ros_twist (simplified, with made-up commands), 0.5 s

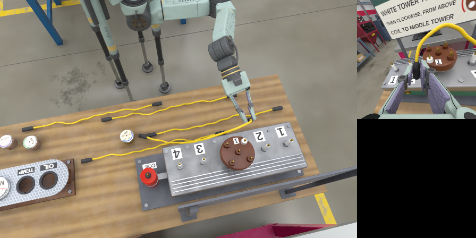R 895 45 245, 90 -17 -39, -28 -92 -26, 17. Base. Camera 1036 -333 1022, -32 21 -92, 57 82 -1

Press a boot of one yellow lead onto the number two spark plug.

twist: {linear: {x: 0.157, y: 0.025, z: 0.006}, angular: {x: -0.51, y: -0.36, z: 0.51}}
gripper: {position: 0.000}
cmd_vel: {linear: {x: 0.000, y: 0.000}, angular: {z: 0.000}}
